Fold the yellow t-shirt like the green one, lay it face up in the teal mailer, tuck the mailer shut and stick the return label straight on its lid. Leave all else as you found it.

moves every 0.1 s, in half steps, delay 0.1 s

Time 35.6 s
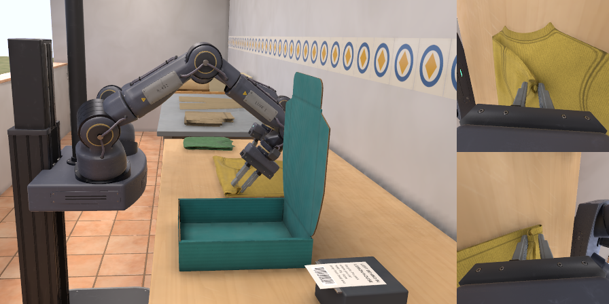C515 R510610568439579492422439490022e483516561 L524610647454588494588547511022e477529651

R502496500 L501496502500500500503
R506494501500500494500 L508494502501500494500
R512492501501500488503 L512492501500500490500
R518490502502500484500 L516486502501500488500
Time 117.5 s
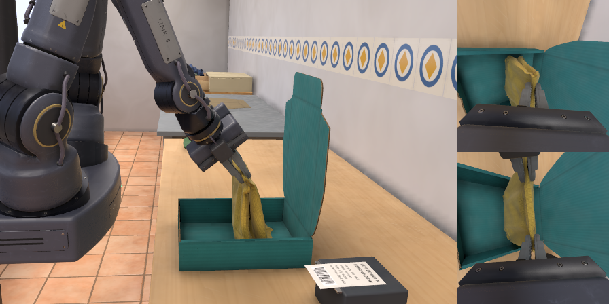C515 R511571471556576533578438510006e449454441 L507571502562579499579439509008e432457495

R474500498 L474500498e483502485
R474500498 L474500498e484500490
R474502496 L474502498e484502488
R474502496 L474502498e484502488
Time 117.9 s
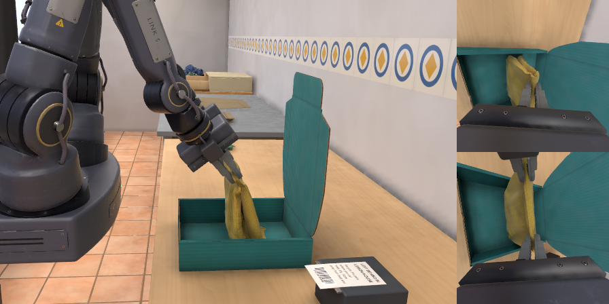C515 R505571470556576533578438510006e446453442 L501571501562578499578438510008e428457491

R476504498 L476504498e484502488
R476504498 L476504498e487504486
R478508497 L478508499e492506484
R478510497 L480510497e497508481
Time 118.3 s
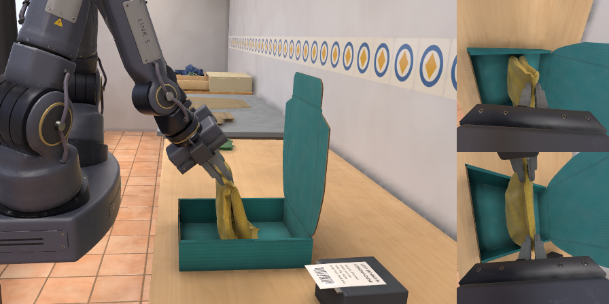C515 R501572470556576533578438510006e444453443 L497572501562578499578438509008e425458489

R478514497 L478514497e500512477
R480516499 L478516497e502514474
R480518497e514510520 L480518499e504516474
R486510499 L488512499e504512484
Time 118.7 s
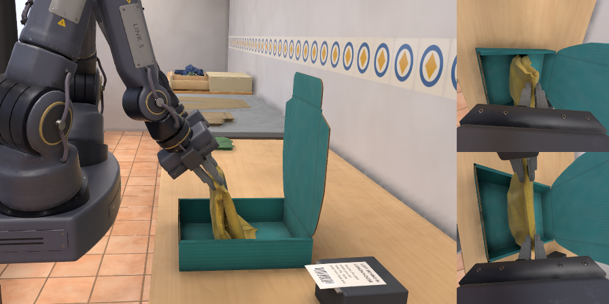C515 R497575469556576533578438510006e445455448 L493575500562578499578438510008e425460484

Le501504494
hold
L498498501
hold
hold
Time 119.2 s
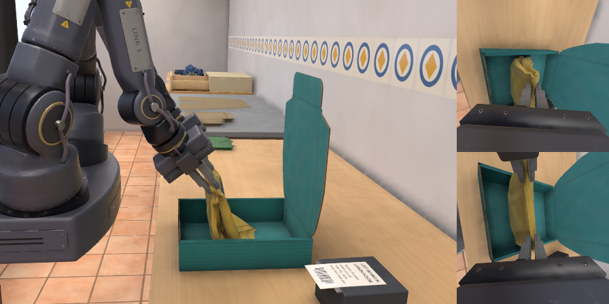C515 R495577469556576533578438510006e447455449 L492577500562578499578438510008e425461482

R500500502
L498498501
hold
hold
R498500500
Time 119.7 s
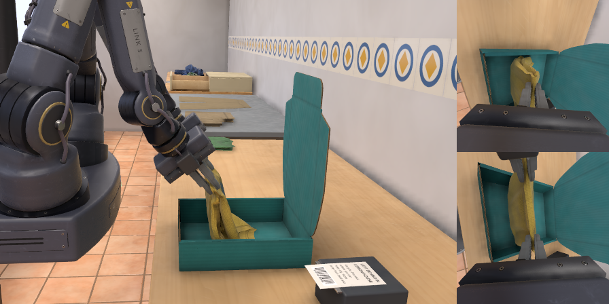C515 R496577469556576533578438510006e447456449 L492577500562578499578438510008e425461482

hold
hold
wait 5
R500504500500500498500 L500504500499500498500
R502508499501500496500 L502510500499500496500
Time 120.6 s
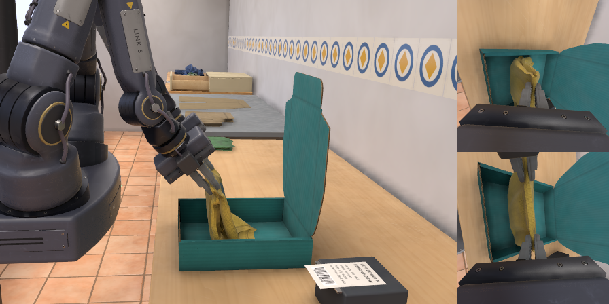C515 R496578469556576533578438510006e448456450 L492577500562578499578438510008e426461482

R504510499501500494500 L504510501501500494500e510522469
R504508499500500494500 L506508501e505522472
R506504500 L506502501501500496500e506514483
R508498500501500496500 L508500502501500496500e508508494
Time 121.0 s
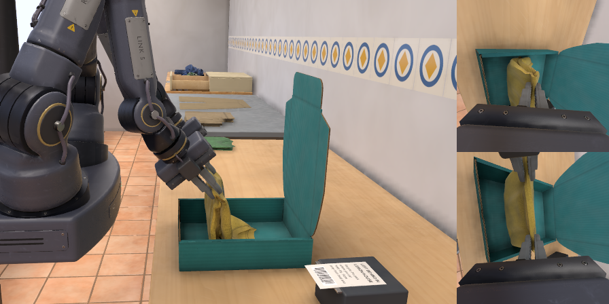C515 R497580469558574533576436510006e450459454 L493579500564577499576436509008e428465477

R510498500 L510498500e509506496
R512498501 L514498501500500498500e509506496
R516498502500502498500 L516498502499500496500e511506499
R518498502 L516500502e512506501
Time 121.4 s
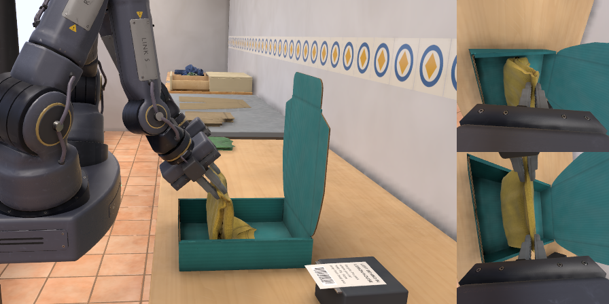C515 R500579469560573534575435509006e452459454 L496579500566575499575434509008e430466476

R520498503499500498500 L518498502e514504501
R520496501499500496500 L522496503500500498500
R522498501 L524498504
R524500502 L524500504500500498500
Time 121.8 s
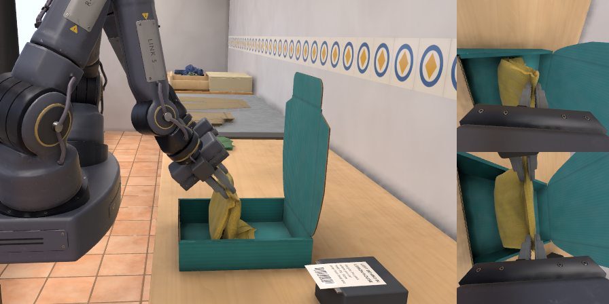C515 R504579470561572533574433509006e453460454 L501579501567574499574434509008e433467477

R526498504 L526498502
R528498503 L528498503
R532498504500500498500 L530498503
R530498503 L530498505
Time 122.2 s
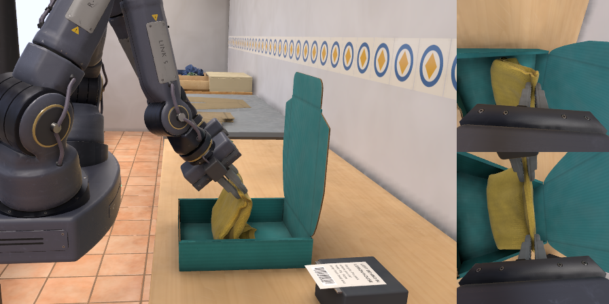C515 R512579471561572533574433509006e457461453 L508579502567574499574433509008e438467480

R518498502 L517498504
hold
L498498500
hold
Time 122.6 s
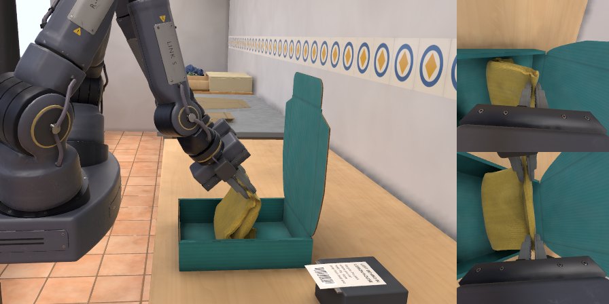C515 R514579471561572533574433509006e458461452 L510579502567574499574433509008e440467481

hold
hold
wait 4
R500484500500500502500 L498484500500500500500
R500470498 L498470500500500502500
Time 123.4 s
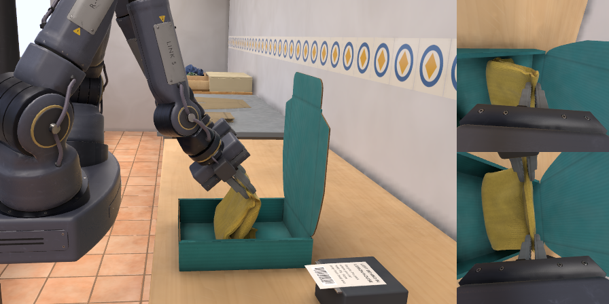C515 R514578471561572533574434509006e457461451 L511578502567574499574433509008e439466482

R500464498500500502500 L500464500499500504500
R500466500499500504500 L502466500
R504466501 L504466499500500502500
R506466500 L506466500
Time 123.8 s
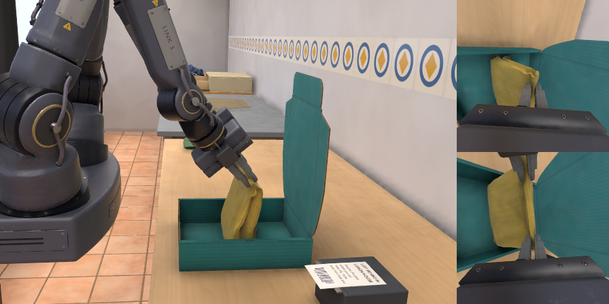C515 R515571471559574533576435509006e451455443 L511571502565576499576435509008e434459491

R509466498500500500500 L510466500
R515462500 L514464501
R522462501 L522462501
R528464503500500500500 L528464503
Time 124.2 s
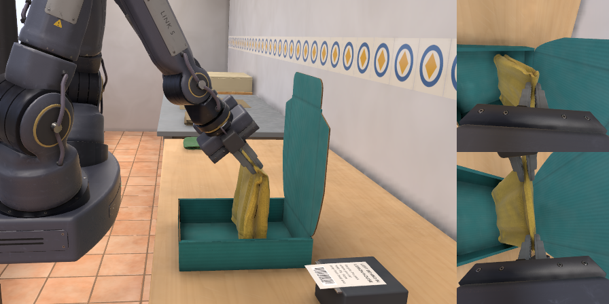C515 R518565471559574533576435509006e448453437 L514565502565576499576436509008e432456496

R531472501 L530472503
R531480501 L531480501
R526490502 L526490502
R524496502 L524496504
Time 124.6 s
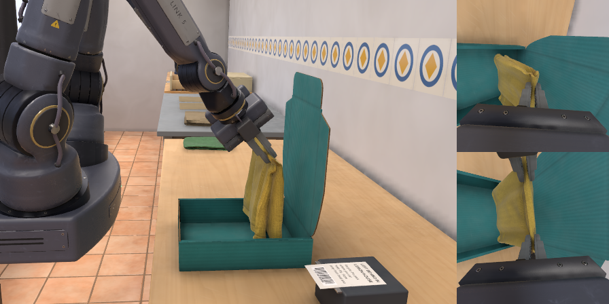C515 R525560471559574533576436509006e448453432 L521560502565576499576436509008e432454502

R522498503 L522498501
R522498501 L522498501
R522500501 L522500503
R524500502 L524500504
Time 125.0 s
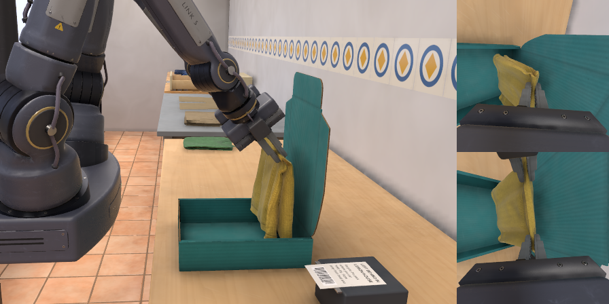C515 R531560472559574533576436509006e453454430 L527559503565576499576435509008e437456504

R522500503 L522502503
R522500503 L522502503
R520502501 L520502503
R520504503 L520502503
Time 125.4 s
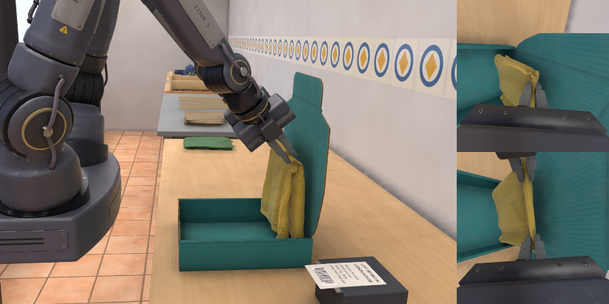C515 R535560472559574533576436509006e456455430 L531560503565576499576436509008e441457505

R512502501 L512502501
hold
hold
hold
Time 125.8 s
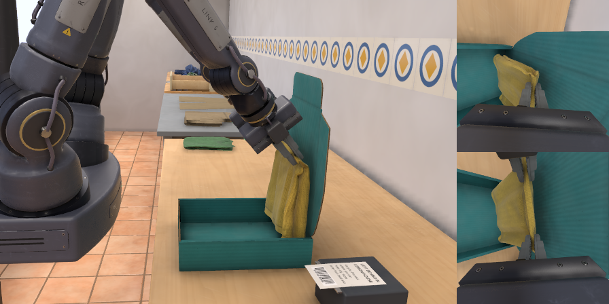C515 R538561472559574533576436509006e459457430 L534561503565576499576435509008e443458506

L498498501
hold
hold
hold
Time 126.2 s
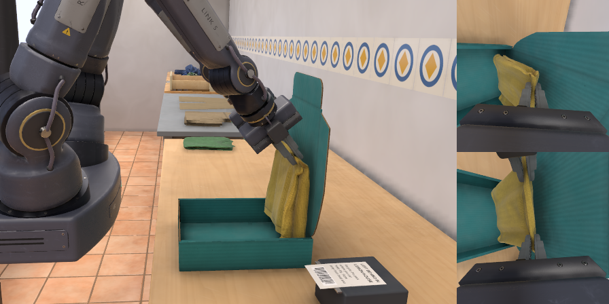C515 R538561472559574533576436509006e459457430 L534561504565576499576435509008e443458506

hold
hold
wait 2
R489514501 L489514501
R479530501 L479530501
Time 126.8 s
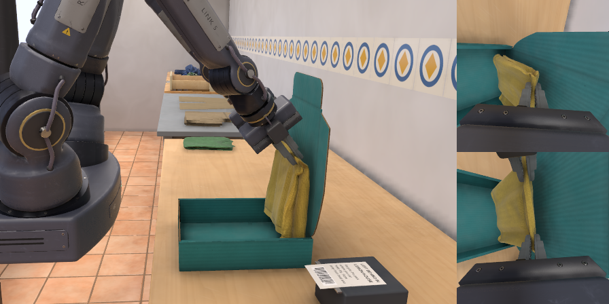C515 R537561472559574533576436509006e459457431 L533561504565576499576435509008e443458505

R473536499 L473536499
R470532497 L469532499
R458524496 L460524496e491508463
R446518495 L446516495e477504459
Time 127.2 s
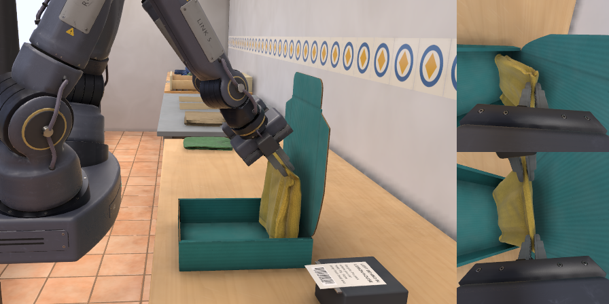C515 R532569472559574533576436509006e459458437 L528569503565576499576435509008e443460498

R434514494 L434512494e467500459
R430514493 L430514493e465502458
R434516492 L434516494e469504461
R444516492 L444516494e476508465
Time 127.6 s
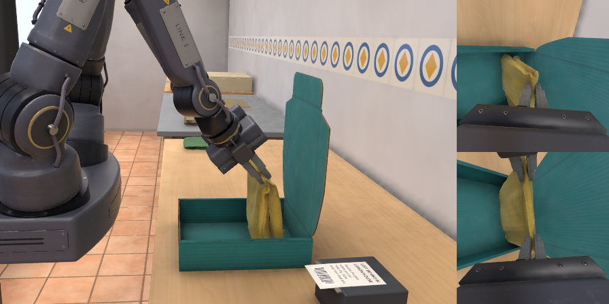C515 R518572471559574533576436509006e454456442 L514572502565576499576435509008e436461490

R452516494 L454518495e482510467
R454520495 L456520495e486512466
R456522495500500502500 L456522495501500502500e489512468
R458524496 L456524495e493514471
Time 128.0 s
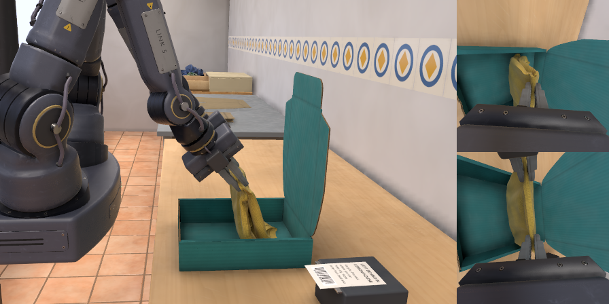C515 R509576470559574533576436509006e453457446 L505575501565576499576435509008e433462484

R458528496499500504500 L458528496499500504500e499516473
R462528495499500506500 L462528497499500506500
R476520498 L474520498
hold
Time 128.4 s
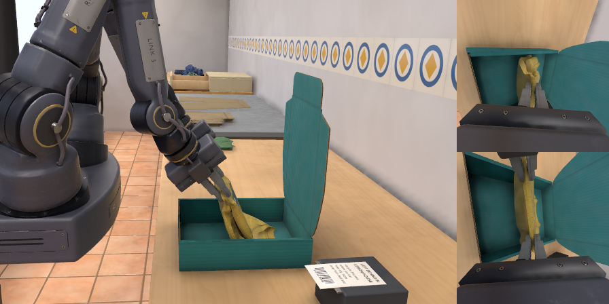C515 R500582468556576532578438509006e455460453 L496582500562578499578438509008e433466478

hold
R498498500
hold
R498498500
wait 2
L500500500
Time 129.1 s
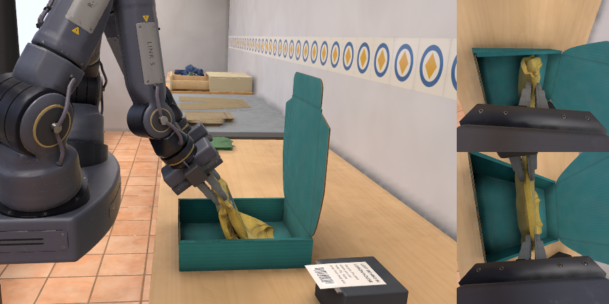C515 R499583468556576532578438510006e455460453 L496582499562578499578438509008e433466478

hold
L498498500
hold
hold
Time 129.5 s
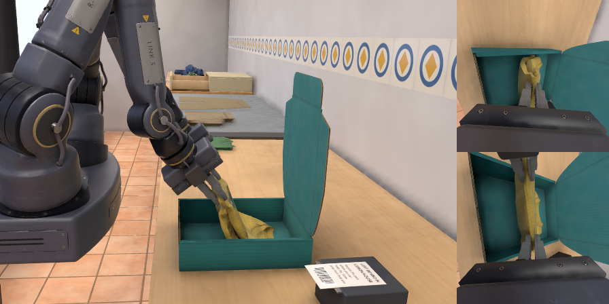C515 R499583468556576532578438510006e455460453 L496582499562578499578438509008e433466478

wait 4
R500496500 L502496500
R514482501500500498500 L514484501500500498500
R530468503501500496500 L528470505
R536464505501500496500 L536462505501500496500
